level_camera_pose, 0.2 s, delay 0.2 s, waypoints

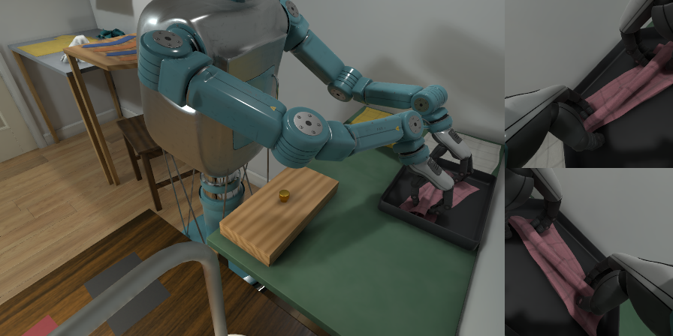R 436 532 549, 1 100 -1, 79 -2 -61, 23, tips 16 29 124, 21 68 125, 4 66 125. L 545 532 668, 2 100 -2, -72 2 69, 41, tips 15 -19 125, 21 -75 126, 5 -75 125. Base. Camera 552, 0 60 80, 100 1 0
R609633387501600499579498439023t500500500i500500500m500500500 L636633417502600498428502569041t500500500i500500500m500500500 B500500500

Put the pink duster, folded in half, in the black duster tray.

R610633387501600498579498438054t500482500i500514501m500517500 L636634417502600498428503569043i500500499m499498501
